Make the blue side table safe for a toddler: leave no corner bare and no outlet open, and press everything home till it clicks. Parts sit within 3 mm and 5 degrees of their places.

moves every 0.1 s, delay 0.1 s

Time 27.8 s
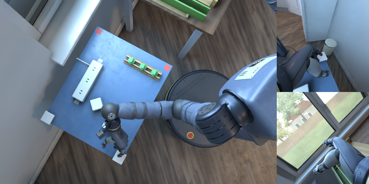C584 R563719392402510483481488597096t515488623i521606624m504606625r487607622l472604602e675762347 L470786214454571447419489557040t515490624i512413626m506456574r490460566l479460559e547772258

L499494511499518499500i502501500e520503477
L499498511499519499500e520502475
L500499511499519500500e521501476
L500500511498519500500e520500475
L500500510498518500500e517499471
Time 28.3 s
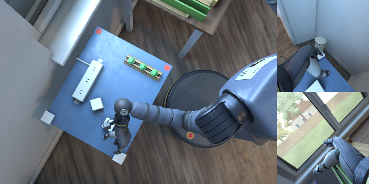C584 R563719392402510483481488597096t515488623i521606624m504606625r487607622l472604602e675762347 L469784220439571464443491581040t514491624i515415626m506456574r490460566l479460559e557773246

L499500510499518500500e517497472
L499500510499519500500e517496477
L499500511499519500500e518496479
L500500511498519500500e516495477
L499500511498519500500e510491466
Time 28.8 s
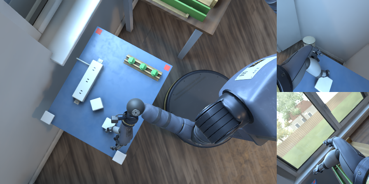C584 R563719392402510483481488597096t515488623i521606624m504606625r487607622l472604602e675762347 L469784227430570485474494596040t514491624i515415626m506456574r490460566l479460559e566772232

L498500510499519501500e503486454
L498500509499519501500e497482448
L499501510499519500500e498481455
L499501511499519500500e502483466
L498500511499519501500e505484473
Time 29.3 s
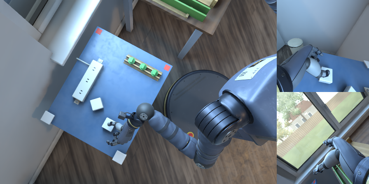C584 R563719392402510483481488597096t515488623i521606624m504606625r487607622l472604602e675762347 L468784234429569509509497600040t514491624i515415626m506456574r490460566l479460559e568764210

L498500510499518501500e504484475
L498500510499518501500e502483475
L499501509499517501500
L499502508499514501500
L499504506500510501500
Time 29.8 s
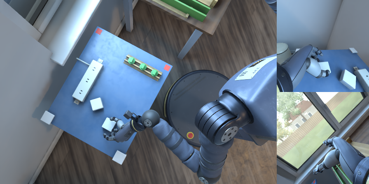C584 R563719392402510483481488597096t515488623i521606624m504606625r487607622l472604602e675762347 L467784240434569530541500591040t514491624i515415626m506456574r490460566l479460559e569756197

L499505503500507500500
hold
L500501500500501500500
hold
hold
L500506500
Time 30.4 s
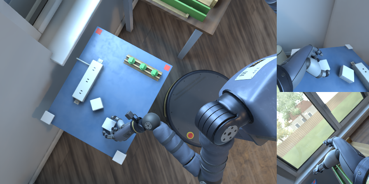C584 R563719392402510483481488597096t515488623i521606624m504606625r487607622l472604602e675762347 L467786241436568535548500587040t514491624i515415626m506456574r490460566l479460559e570753193

L500513500e501501502
L500515500e501502502
L500513500e501502502
L500508500
hold
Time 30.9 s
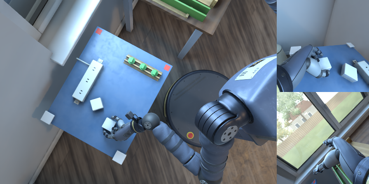C584 R563719392402511483481488597096t515488623i521606624m504606625r487607622l472604602e675762347 L467791241436568535548500588040t514491624i515415626m506456574r490460566l479460559e570754194

hold
Lt500497500i500504500
Lt500496500
Li500504500
Lt500496500i500505500
Li500505500
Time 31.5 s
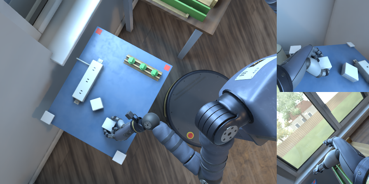C584 R563719392402510483481488597096t515488623i521606624m504606625r487607622l472604602e675762347 L467792242436568535548500588034t515487624i515420626m506456574r490460566l479460559e570754194

Lt500496500i500505500
Lt501500500i500501500
Lt501496499i501505499m500500499r500500499
Lt501491499i501509499m500500497r500500497l500500498
Lt500488498i501511498
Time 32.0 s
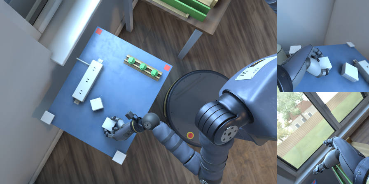C584 R563719392402510483481488597096t515488623i521606624m504606625r487607622l472604602e675762347 L467792242436568535548500588031t515485624i515424625m506456574r490460566l479460559e570754194

L500499500m500500497r500500497l501500497
L500491500t501488499i501512498m500500497r500500497
L500481502m500500497l501499498
L498477514m500500497r500500497l500500498
L496478527m500500497l500500498e482513513
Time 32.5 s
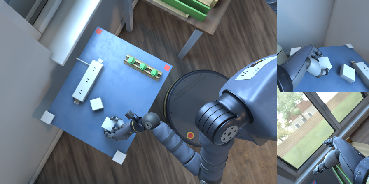C584 R563719392402510483481488597096t515488623i521606624m504606625r487607622l472604602e675762347 L467787242436569535548500588029t515484624i515424625m506456569r490460561l479460555e570753194

L494485540m500500497r500499497l500500498e476520524
L493493549e474524534
L493498552m500500497r500499498l500499498e475525541
L493499552e477522543
L493500552m500499498r500499498e479519545
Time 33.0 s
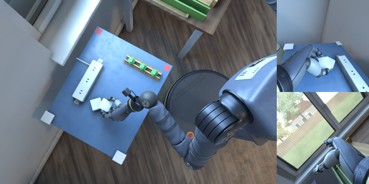C584 R563719392402511483481488597096t515488623i521606624m504606625r487607622l472604602e675762347 L464781266436569535548500588029t515484624i515424625m506456564r490459558l478459552e558764208

L493500552e480515546
L493500552e481512546
L493500552r500498499l500499499e475506541
L494500552e471501537
L493500551e474499539
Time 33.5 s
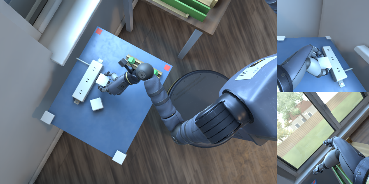C584 R563719392402510483481488597096t515488623i521606624m504606625r487607622l472604602e675762347 L460781294436568535548500588030t515484624i515424625m506455563r490457556l478458551e546771233

L493500552e473496539
L493500552e476494541
L493500551e483493544
L494500551500500500500e490491547
L494499552e492488547
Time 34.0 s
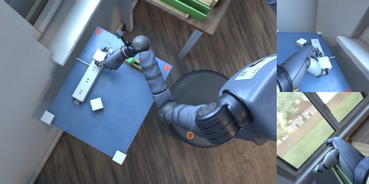C584 R563719392402511483481488597096t515488623i521606624m504606625r487607622l472604602e675762347 L456782322436568535548500588030t515484624i515424625m506455563r490457556l478458551e534769255

L493500552e492484547
L493502551e493481546
L494505549e494479544
L495510542
L496515533
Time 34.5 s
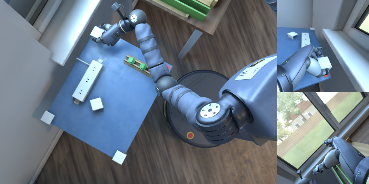C584 R563719392402511483481488597096t515488623i521606624m504606625r487607622l472604602e675762347 L453783350435568535548500588030t515484624i515424625m506455563r490457556l478458551e530760281

L498517520
L499516509
L499510502
hold
hold
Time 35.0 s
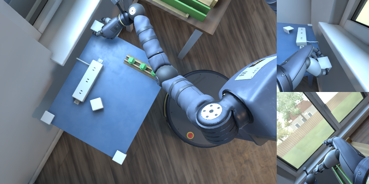C584 R563719392402510483481488597096t515488623i521606624m504606625r487607622l472604602e675762347 L452790358436568535548500588030t515484624i515424625m506455563r490457556l478458551e529753291

L500507499
L500513498501501500500
L500514498
L500512497
L501508497t500488498
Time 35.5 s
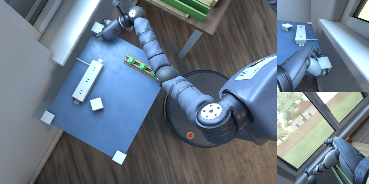C584 R563719392402510483481488597096t515488623i521606624m504606625r487607622l472604602e675762347 L452795357436568536549500587030t515484624i515424625m506455563r490457556l478458551e529754291

L502505496t500491499i501509499
L501502497t500497500i500503500
L500501498t500501500i500499500
Lt500502500i500498500
Lt500503500i500497500
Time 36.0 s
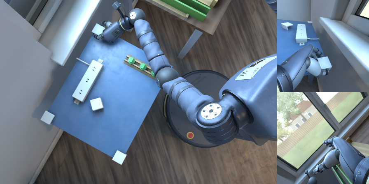C584 R563719392402510483481488597096t515488623i521606624m504606625r487607622l472604602e675762347 L452797356436568536549499587032t515486624i515423625m506455563r490457556l478458551e530755290

Lt500504500i500496500
Lt500504500i500495500m500501505r500502504l501502504
Lt500502500m500502507l500501503
Lm500502507r500502507l501502506
Lt501500500m500500506r500500504l500501503
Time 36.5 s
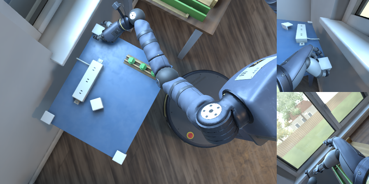C584 R563719392402510483481488597096t515488623i521606624m504606625r487607622l472604602e675762347 L452797356436568536549500587038t514490624i515417625m506457568r490459559l478459554e530755290

L500499500m500499504r500500504l500500503
L500494500m500499503l500500502
L500489500r500500502
L501488501r500500502
L503490503501500499500l501500501
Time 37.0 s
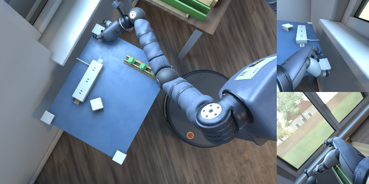C584 R563719392402510483481488597096t515488623i521606624m504606625r487607622l472604602e675762347 L452794356436568536549499587039t515490624i515417625m506457574r490459564l478460558e530755289

L506494508502500497500r500501501
L508497513504500495500e498494506
L510499516505500494500e494492506
L510500514504500494500e493493505
L506502509502501496500e495496503
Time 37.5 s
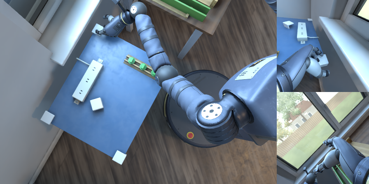C584 R563719392402510483481488597096t515488623i521606624m504606625r487607622l472604602e675762347 L457792362441570540548491587039t515490624i515417625m506457574r490460566l479460559e529753291

L502504503501501498500e496498500
L500509500
L500512499
L501514499
L501518499
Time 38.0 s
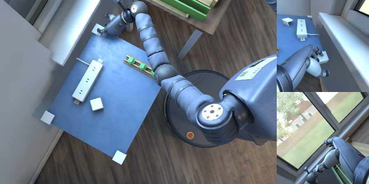C584 R563718392402510483481487597096t515488623i521606624m504606625r487607622l472604602e675762347 L458794363443571541549489587038t515490624i517418625m506457574r490460566l479460559e527752292

L500520499
L499521499i497498500
L498521499
L498520499501500496500i495497501
Li494497501
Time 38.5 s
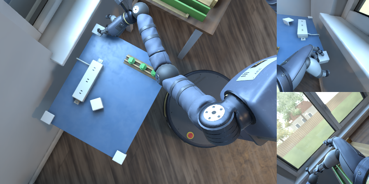C584 R564718391402510483481487597096t515488623i521606624m504606625r487607622l472604602e675762347 L458795363441569541549491587038t515490624i520418625m506457574r490460566l479460559e528751293

Li493496501
L498517499t500496500i493502500
L498506499t500488500i495509500
L498493499t500496500i496503499
L501485498t500493499i497509498m500500497r500500497l500500498
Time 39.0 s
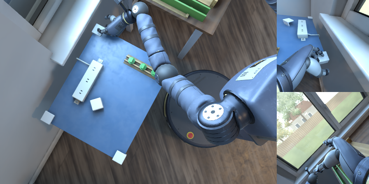C584 R563719392402510483481488597096t515488623i521606624m504606625r487607622l472604602e675762347 L458794362442570540548490587030t515484625i517421626m506457574r490460566l479460559e528752293

L505478495t500489498i500513498
L515478487501500500500m500500497r500500497l500500497
L523481478500500502500t500501501i500499501m500500503r500500502l500501502e507518475
L530489471499500502500t500504501i499494501m500500502l500500502e511522468
L535495466499500503500m500500502l500500502e515523465
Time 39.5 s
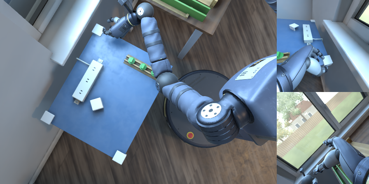C584 R563719392402510483481488597096t515488623i521606624m504606625r487607622l472604602e675762347 L465784356442570541549489587017t515476624i516431625m506457573r491460564l479461558e529758285

L538499464499499503500m500500501l500500501e518522464
L538500464499499503500e519519464
L538501464499499503500e519516464
L538501464499499503500e519514464
L537501463499500503500e519511464
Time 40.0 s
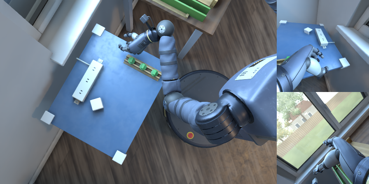C584 R563719392402510483481488597096t515488623i521606624m504606625r487607622l472604602e675762347 L485784336439568540548493587021t515478624i515427625m506457574r490460566l479461559e538768266

L538501464499500503500
L538501464499499504500e532508466
L538501464499499504500e542506467
L537501465499499503500e542502466
L536501466499500503500e540498466
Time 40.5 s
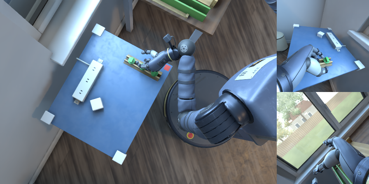C584 R563719392402510483481488597096t515488623i521606624m504606625r487607622l472604602e675762347 L505784317435565539549497587021t515478624i515427625m506457574r490460566l479461559e553773246

L532501469499500503500e537496469
L527501474499499502500e527494473
L519503481e514495481
L512505488500500501500
L506503495500500501500
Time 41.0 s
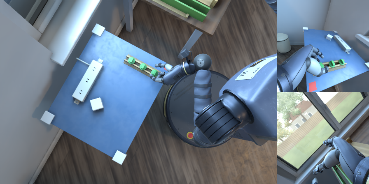C584 R563719392402510483481488597096t515488623i521606624m504606625r487607622l472604602e675762347 L519784303432563537548500588021t515478624i515427625m506457574r490460566l479461559e569771231

L502501499
hold
hold
L499506500
L499512500
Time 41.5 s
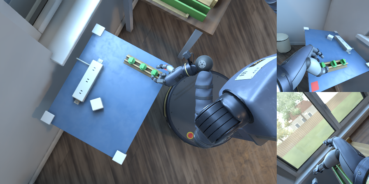C584 R563719392402510483481488597096t515488623i521606624m504606625r487607622l472604602e675762347 L520785302432563538548500588021t515478624i515427625m506457574r490460566l479461559e570771229

L500513499
L500512499
L500507500
hold
hold
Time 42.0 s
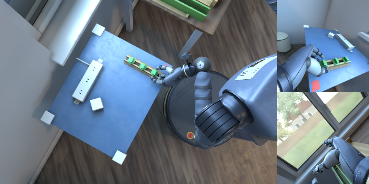C584 R563719392402510483481488597096t515488623i521606624m504606625r487607622l472604602e675762347 L520791302432563537548500588021t515478624i515427625m506457574r490460566l479461559e570770228

L500500500t500496500i500504500
hold
Li500504500
Lt500497500i500504500
Lt500497500i500504500
Li500504500
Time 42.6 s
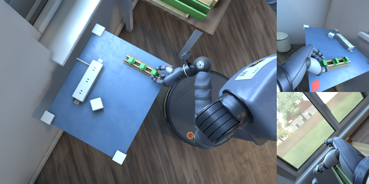C584 R563719392402510483481488597096t515488623i521606624m504606625r487607622l472604602e675762347 L520791302432563537548500588014t515474624i515432625m506457574r490460566l479461559e570770228

Lt500497500i500504500
Lt500497500i500504500
Lt500501500i500501500
Lt500495499i501506498m500500499l500500499
Lt501488497i502513496m500500497r500500497l501500497
Lt501483495i502516495
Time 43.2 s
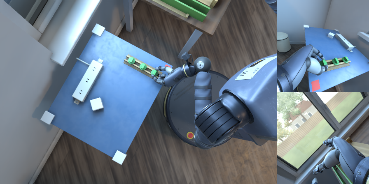C584 R563719392402510483481488597096t515488623i521606624m504606625r487607622l472604602e675762347 L520791302432563537548500588010t515472624i516437625m506457574r490460566l479461559e570770228

L500494500i502514495m500500497r500500497
L500484500t501483495i502515495m500500497r500500497l501500498
L495479500500503500500m500500497l500500498
L487481500500508500500m500500497r499500497l500500498
L478487500500513500500m500500497r499500497l500500498e474498481
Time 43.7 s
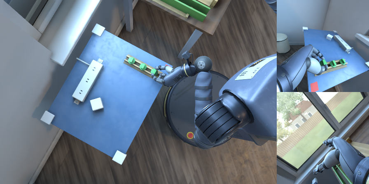C584 R563719392402510483481488597096t515488623i521606624m504606625r487607622l472604602e675762347 L519784302433563540551500586009t515471624i515437625m506456569r491460561l479461555e570771228

L471494499500517500500e469495474
L468498500500519500500m500500497r500499498l500499498e477491470
L468499500500519500500e477488469
L469499500500519500500
L468499500500519501500t502483495m500499498r500499499l500499499
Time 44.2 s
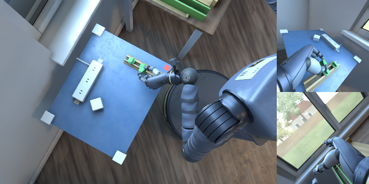C584 R563719392402510483481488597096t515488623i521606624m504606625r487607622l472604602e675762347 L504782303449563559576500565009t515471624i515437625m507456565r490459558l479460552e557767215

L467500500500519500500
L467500500500519500500
L468499500500519500500r500499499l500499499e453467472
L468500500500519500500e452462475
L467500501500519500500
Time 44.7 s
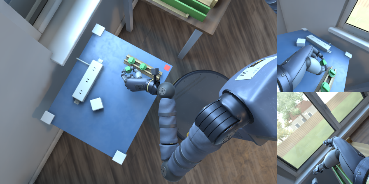C584 R563719392402510483481488597096t515488623i521606624m504606625r487607622l472604602e675762347 L487781304473563573594500535009t515471624i515437625m507455563r490458557l478459551e534754199

L467500501500519500500
L467499501500519500500
L467499501500519500500
L468500502500519500500
L468500502500519500500
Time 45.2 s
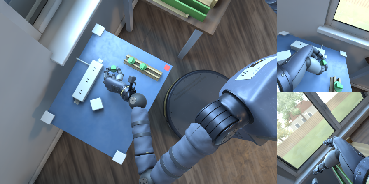C584 R563719392402510483481488597096t515488623i521606624m504606625r487607622l472604602e675762347 L470782305500563578600500500009t515471624i515437625m507455563r490458556l478458551e512732192

L468500502500519500500
L468500502500519500500
L470499503500518500500
L474499502500515500500
L478499501500512500500
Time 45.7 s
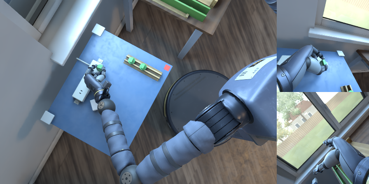C584 R563719392402511483481488597096t515488623i521606624m504606625r487607622l472604602e675762347 L454782307526563573594500466009t515471624i515437625m507455563r490458556l478458551e496716199

L483500501500510500500
L487500501500508500500
L492502501500505500500
L497503500500503500500
L500502500
